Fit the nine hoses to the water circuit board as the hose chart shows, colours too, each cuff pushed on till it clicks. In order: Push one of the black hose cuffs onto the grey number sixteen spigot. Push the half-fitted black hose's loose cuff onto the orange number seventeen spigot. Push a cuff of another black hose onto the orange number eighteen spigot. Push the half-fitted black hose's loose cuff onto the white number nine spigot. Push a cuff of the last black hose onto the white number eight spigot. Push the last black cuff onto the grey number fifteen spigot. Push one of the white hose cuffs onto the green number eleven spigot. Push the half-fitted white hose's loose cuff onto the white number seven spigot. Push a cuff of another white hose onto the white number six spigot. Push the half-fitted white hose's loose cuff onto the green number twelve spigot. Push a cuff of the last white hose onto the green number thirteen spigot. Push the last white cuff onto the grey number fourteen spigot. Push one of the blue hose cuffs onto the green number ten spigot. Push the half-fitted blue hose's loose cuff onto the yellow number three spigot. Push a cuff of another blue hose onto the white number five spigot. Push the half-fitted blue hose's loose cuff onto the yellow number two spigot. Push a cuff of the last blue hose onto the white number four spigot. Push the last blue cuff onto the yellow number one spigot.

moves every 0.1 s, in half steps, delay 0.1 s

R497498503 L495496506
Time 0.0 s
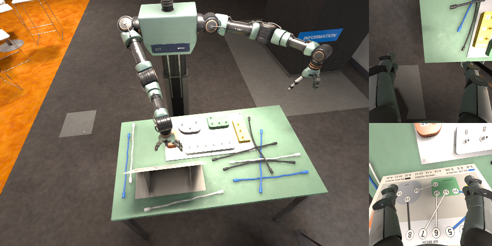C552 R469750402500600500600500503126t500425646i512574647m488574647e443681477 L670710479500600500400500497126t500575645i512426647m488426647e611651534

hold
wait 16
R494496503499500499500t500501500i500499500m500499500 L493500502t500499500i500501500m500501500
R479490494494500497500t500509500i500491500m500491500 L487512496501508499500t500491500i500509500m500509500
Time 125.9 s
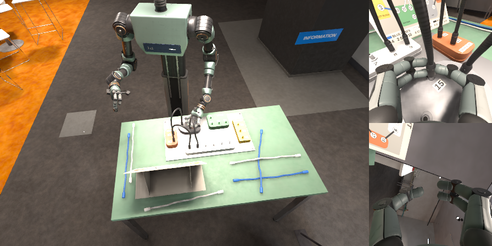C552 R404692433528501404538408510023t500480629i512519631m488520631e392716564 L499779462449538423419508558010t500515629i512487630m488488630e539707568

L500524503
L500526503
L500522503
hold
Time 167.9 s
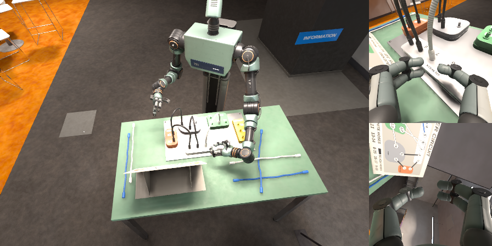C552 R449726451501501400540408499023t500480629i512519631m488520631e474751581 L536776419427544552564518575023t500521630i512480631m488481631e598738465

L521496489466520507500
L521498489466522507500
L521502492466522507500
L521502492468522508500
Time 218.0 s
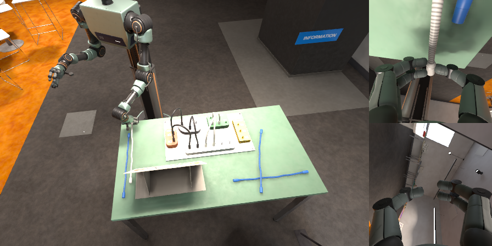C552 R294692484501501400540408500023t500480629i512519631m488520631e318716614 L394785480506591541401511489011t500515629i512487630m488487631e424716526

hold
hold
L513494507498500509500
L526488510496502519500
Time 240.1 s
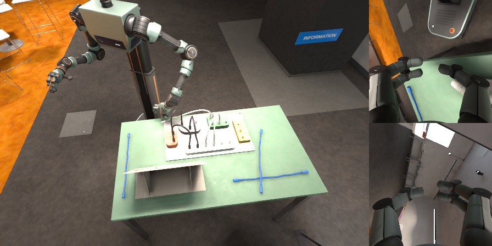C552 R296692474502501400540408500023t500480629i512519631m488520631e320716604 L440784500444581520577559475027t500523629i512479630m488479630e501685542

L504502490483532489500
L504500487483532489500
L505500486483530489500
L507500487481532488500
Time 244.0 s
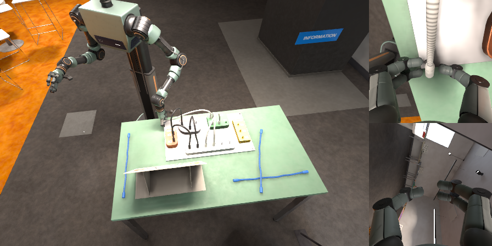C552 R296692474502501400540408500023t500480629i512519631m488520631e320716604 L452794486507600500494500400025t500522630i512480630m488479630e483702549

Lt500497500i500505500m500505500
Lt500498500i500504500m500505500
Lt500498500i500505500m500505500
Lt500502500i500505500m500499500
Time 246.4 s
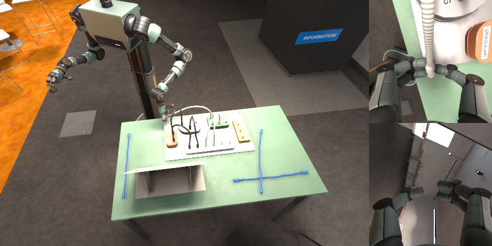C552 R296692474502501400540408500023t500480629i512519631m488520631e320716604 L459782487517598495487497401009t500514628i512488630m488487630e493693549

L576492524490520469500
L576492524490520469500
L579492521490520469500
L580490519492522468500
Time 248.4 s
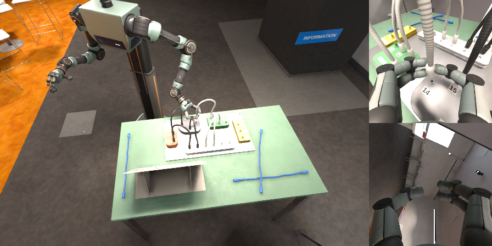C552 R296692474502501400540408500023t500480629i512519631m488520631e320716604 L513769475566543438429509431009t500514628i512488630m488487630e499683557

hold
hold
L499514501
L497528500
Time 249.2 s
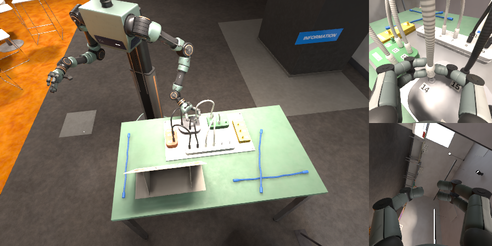C552 R296692474502501400540408500023t500480629i512519631m488520631e320716604 L513775475565543438428510431009t500514628i512488630m488487630e494689558

L499514501
L500512503
L500512500
L499514501
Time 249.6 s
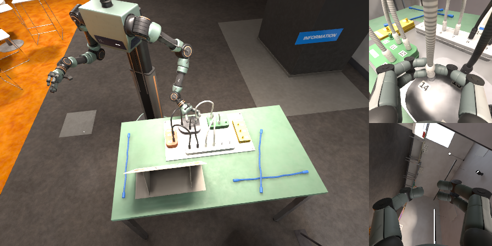C552 R296692474502501400540408500023t500480629i512519631m488520631e320716604 L513778475565543438428510431009t500514628i512488630m488488630e492691558

L501520501
L501524501
L501524501
L501526501
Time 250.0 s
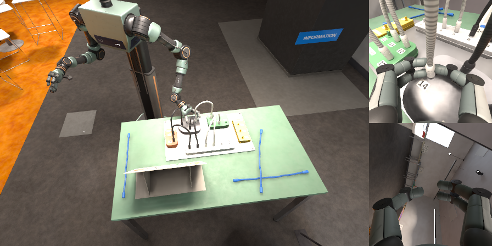C552 R296692474502501400540408500023t500480629i512519631m488520631e320716604 L512781475565543438428510431009t500514628i512488630m488487630e490694558

L501520501
hold
L501512501
L501504501
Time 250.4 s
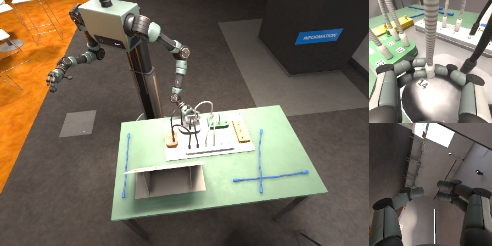C552 R296692475502501400540408500023t500480629i512519631m488520631e320716604 L513782475565543438428510431009t500514628i512488630m488487630e489695558

L501500501
L501496501
L501496501
hold
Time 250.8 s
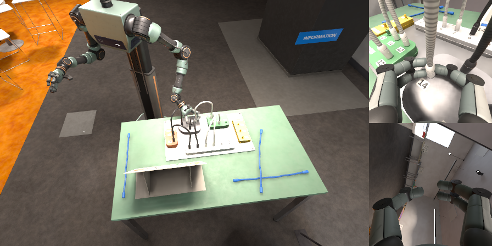C552 R296692474502501400540408500023t500480629i512519631m488520631e320717604 L513782475565544438428510431009t500514628i512488630m488488630e490694558

hold
Lt500487493i500511494m500512494
Lt500495497i500504497m500504497
Lt500503501i500496500m500496500
Lt500507502i500493500m500493500
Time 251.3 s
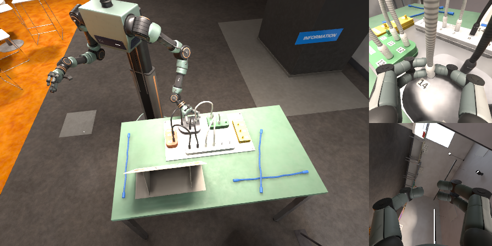C552 R296692474502501400540408500023t500480629i512519631m488520631e320716604 L513782475565544438428510431010t500515628i512487630m488487630e490694558

Lt500507502i500492500m500493500
Lt500506501i500495500
Lt500502500i500498500m500498500
Lt500500499
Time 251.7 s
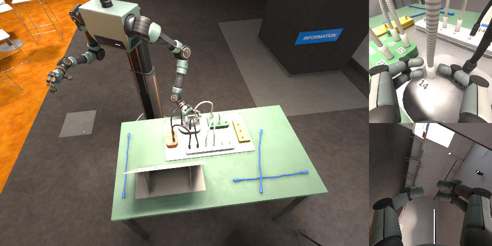C552 R296692474502501400540408500023t500480629i512519631m488520631e320716604 L513781475565544438428510431025t500522630i512480630m488480630e490694558

Lt500499500
Lt500499500
L495496506
L485492513
L473486527
L463480537499498501500
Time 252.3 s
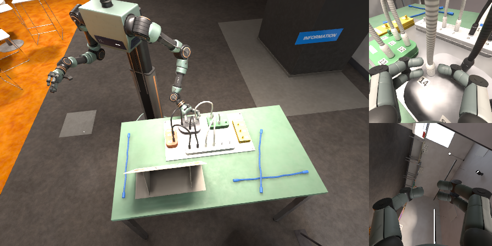C552 R296692474502501400540408500023t500480629i512519631m488520631e320716604 L511781477565544438428510431024t500521630i512480630m488480630e490693559

L463478540494492503500
L470482532488480508500
L480486525482472513500
L484490520479468516500
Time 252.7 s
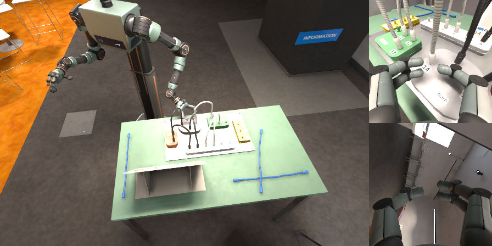C552 R296692474502501400540408500023t500480629i512519631m488520631e320716604 L504777484569543442434503425023t500521630i512480630m488480630e487692566

L487492518481468515500
L487492518481468515500
L485492519481468515500
L485494519481468515500
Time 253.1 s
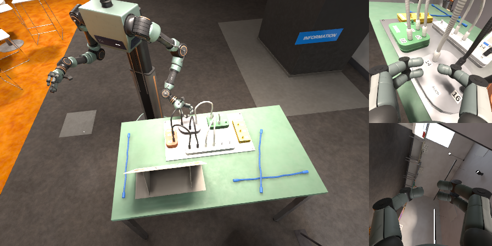C552 R296692474502501400540408500023t500480629i512519631m488520631e320716604 L502775488576544452454485413023t500521630i512480630m488480630e484695567

L484496518481468515500
L482498516481470515500
L482498516482470516500
L481498518481468518500
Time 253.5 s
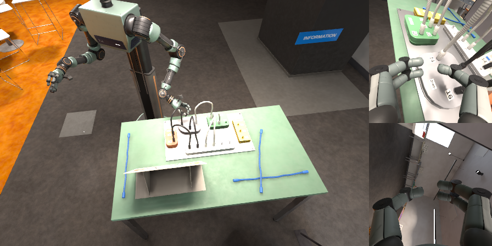C552 R296692474502501400540408500023t500480629i512519631m488520631e320716604 L499775492580547463476469408023t500521630i512480630m488480630e481697568

L481500515479468516500
L481502515481470515500
L479502511481470515500
L476502511481470515500
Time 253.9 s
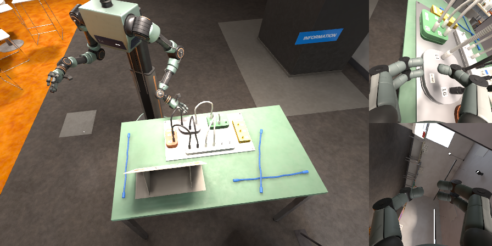C552 R296692474502501400540408500023t500480629i512519631m488520631e320716604 L495775495581552474501455411023t500521630i512480630m488480630e478699568

L478504509481470515500
L478504509481468515500
L478504507478468515500
L476504505479470514500
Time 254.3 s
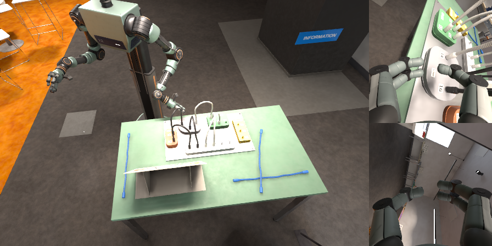C552 R296692474502501400540408500023t500480629i512519631m488520631e320716604 L490776497580558484525445421023t500521630i512480630m488480630e476701566

L476504505479470514500
L476504502479468514500
L476506502479468514500
L476506500478468512500
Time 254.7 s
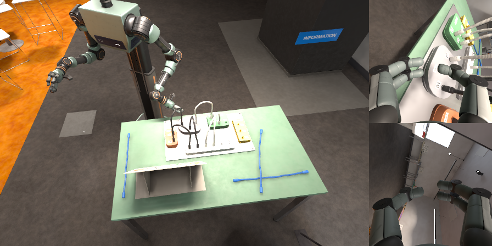C552 R296692474502501400540408500023t500480629i512519631m488520631e320716604 L485778498577564492546437437023t500521630i512480630m488480630e474703565

L474506498478468512500
L476506497479468511500
L476506497479468511500
L476506494479468511500
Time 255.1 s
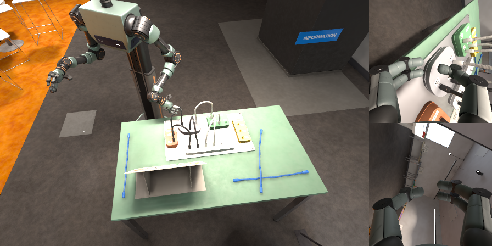C552 R296692474502501400540408500023t500480629i512519631m488520631e320716604 L480779498572569499563434460023t500521630i512480630m488480630e473705562

L476506494481468509500
L477506492479466508500
L479506494479466508500
L477506492479466508500
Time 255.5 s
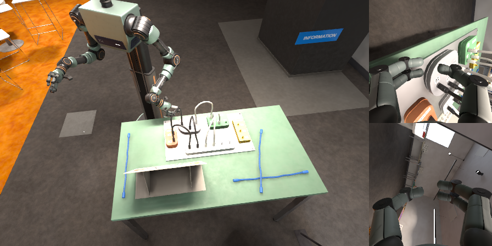C552 R296692474502501400540408500023t500480629i512519631m488520631e320716604 L475781496567574505574434486023t500521630i512480630m488480630e471707559

L477506492480466506500
L478506491482466505500
L477504490480466504500
L477504490480466504500
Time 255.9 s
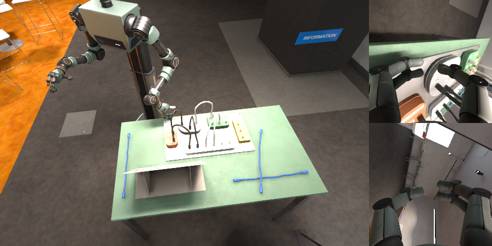C552 R296692474502501400540408500023t500480629i512519631m488520631e320716604 L470782494562578510577437513023t500521630i512480630m488480630e469709555

L477504490480464504500
L478504488482464502500
L478504488482464502500
L478504488485466502500
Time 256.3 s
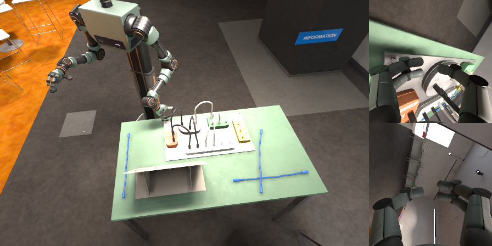C552 R296692474502501400540408500023t500480629i512519631m488520631e320716604 L465783492558581514571442540023t500521630i512480630m488480630e467711551

L478504488485466502500
L477504487483464501500
L477504490483464501500
L475504488484464499500
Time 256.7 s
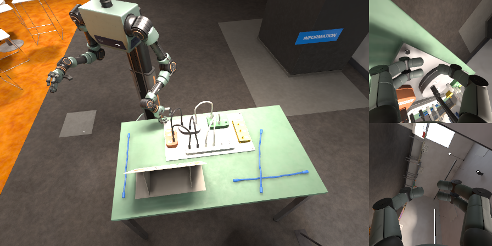C552 R296692474502501400540408500023t500480629i512519631m488520631e320716604 L461785489553583518558449563023t500521630i512480630m488480630e464713547

L475504488486464498500
L475502485486462498500
L475502488486462498500
L474502487486462498500
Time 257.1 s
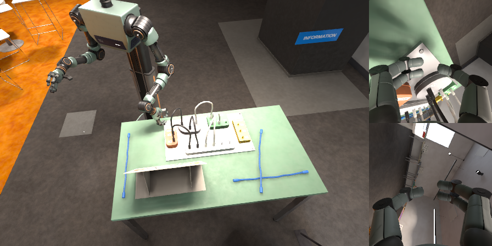C552 R296692474502501400540408500023t500480629i512519631m488520631e320716604 L455786487548585523539456581023t500521630i512480630m488480630e461714543

L474504487487462496500
L474502487487464496500
L473502486487464496500
L471502487488464495500
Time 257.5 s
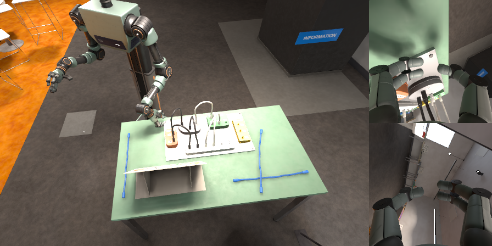C552 R296692474502501400540408500023t500480629i512519631m488520631e320716604 L450786484544586527514463592023t500521630i512480630m488480630e457716538

L470502486488462495500
L470502486488462495500
L468502484488462495500
L467500483490462493500
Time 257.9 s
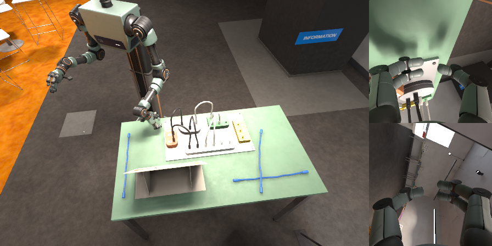C552 R296692474502501400540408500023t500480629i512519631m488520631e320716604 L443787481539586532487471595023t500521630i512480630m488480630e452717533

L465500484490462493500
L464500483490462493500
L464500483491464492500
L462500482491462492500
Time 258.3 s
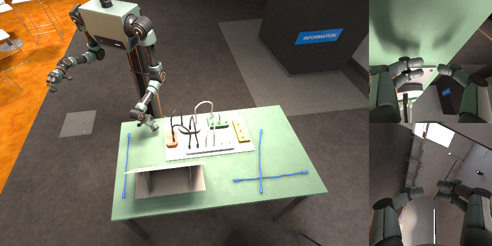C552 R296692474502501400540408500023t500480629i512519631m488520631e320716604 L436788477534587536461479590023t500521630i512480630m488480630e447717528

L460500482491462492500
L457498482491462492500
L455498481491462492500
L454498479493462490500
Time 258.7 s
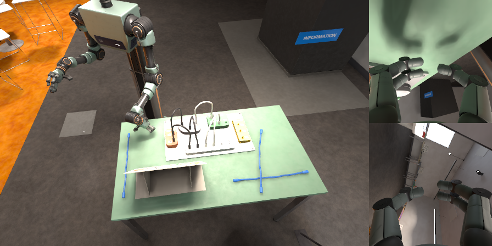C552 R296692474502501400540408500023t500480629i512519631m488520631e320716604 L427788473530587539437487577023t500521630i512480630m488480630e441717522

L452498478494462492500
L451496476494462492500
L448496477493462490500
L447494478493462490500
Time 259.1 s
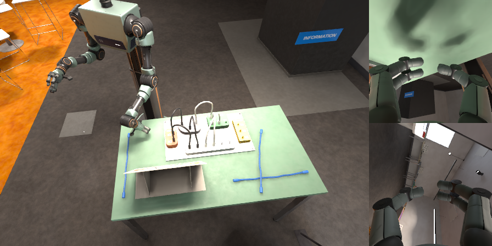C552 R296692474502501400540408500023t500480629i512519631m488520631e320716604 L417788468524587543418494558023t500521630i512480630m488480630e434716515

L442494477493462490500
L442494477494462492500
L440492474493462490500
L441492473493462490500
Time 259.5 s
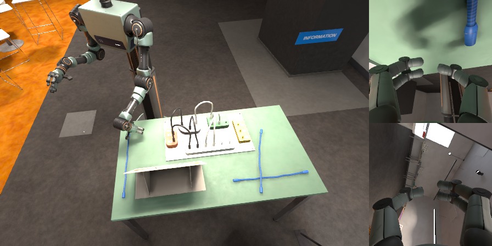C552 R296692474502501400540408500023t500480629i512519631m488520631e320716604 L405787463518588545406503533023t500521630i512480630m488480630e426713508

L451492479495470493500
L476494491
hold
hold
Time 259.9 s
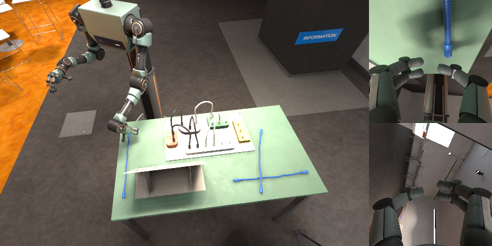C552 R296692474502501400540408500023t500480629i512519631m488520631e320716604 L397786460515588545402508517023t500521630i512480630m488480630e420710502

hold
hold
hold
L501500499
hold
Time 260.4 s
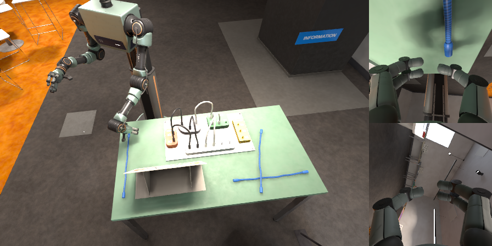C552 R296692474502501400540408500023t500480629i512519631m488520631e320716604 L397786460515588545402507517023t500521630i512480630m488480630e421710503

hold
hold
L481494494497488497500
L464492486494478495500
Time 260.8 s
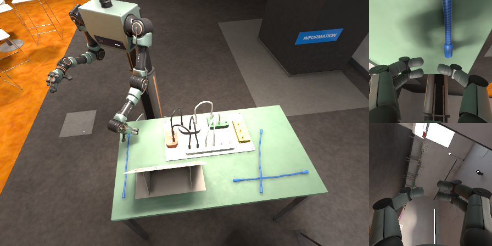C552 R296692474502501400540408500023t500480629i512519631m488520631e320716604 L397786460515588545402507517023t500521630i512480630m488480630e421710502

L458492483494476495500
L468494487497482494500
L481496494
hold
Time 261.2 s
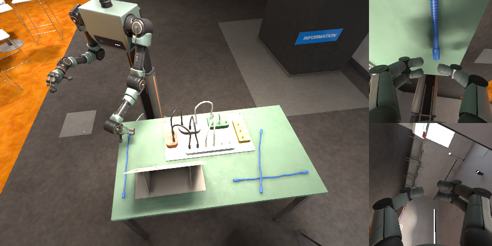C552 R296692474502501400540408500023t500480629i512519631m488520631e320716604 L390785457511589544401512503023t500521630i512480630m488480630e416707498

hold
hold
L502510504497494500500t500502500i500498500m500498500
L502524507494488500500
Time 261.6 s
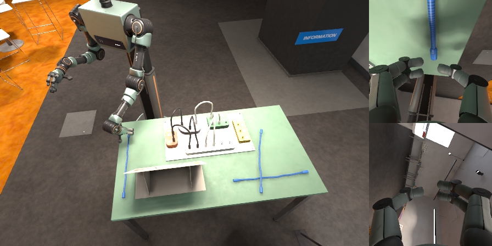C552 R296692474502501400540408500023t500480629i512519631m488520631e320716604 L389785456511589544401512502023t500521630i512480630m488480630e416706498

L503536508492486500500
L503538508492486500500
L503534508494490500500
L502526507
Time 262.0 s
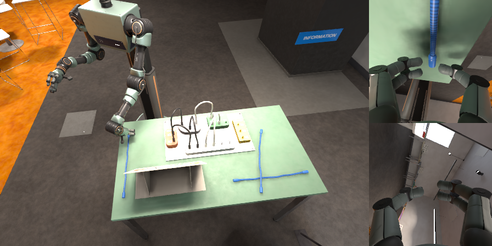C552 R296692474502501400540408500023t500480629i512519631m488520631e320716604 L389791457508591541401512492027t500523630i512478631m488478631e417708500

L500518503
L500512503
L500506503
hold
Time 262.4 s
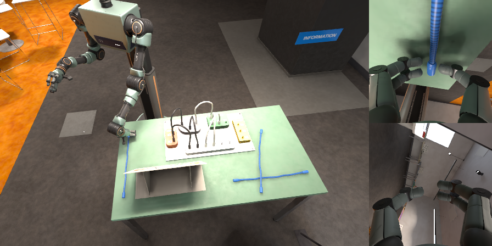C552 R296692474502501400540408500023t500480629i512519631m488520631e320716604 L389796458507591540401512490027t500523630i512478631m488478631e416707499

hold
hold
Lt500495500i500504500m500504500
Li500505500m500505500
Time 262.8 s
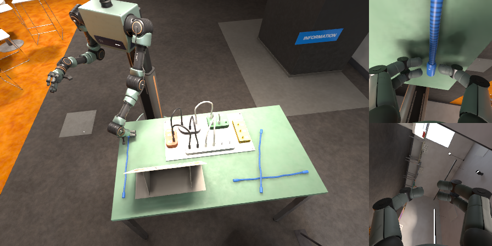C552 R296692474502501400540408500023t500480629i512519631m488520631e320716604 L389796458507591540401512490027t500522629i512478630m488478631e416707499

Lt500495500m500505500
Li500504500m500505500
Lt500498500i500504501m500505500
Lt500498500i500504501m500505500
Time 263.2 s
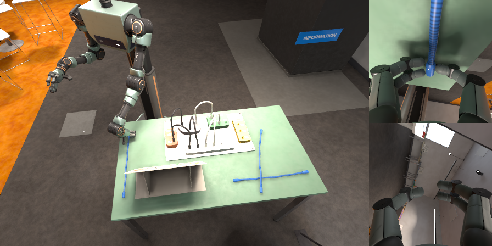C552 R296692474502501400540408500023t500480629i512519631m488520631e320716604 L389796458507591540401512490016t500517629i512483630m488484631e416707499

Lt500497500i500504501m500505500
Lt500502500i500504501m500502500
Lt500502500i500504501m500499500
Lt500497498i500501499m500503498
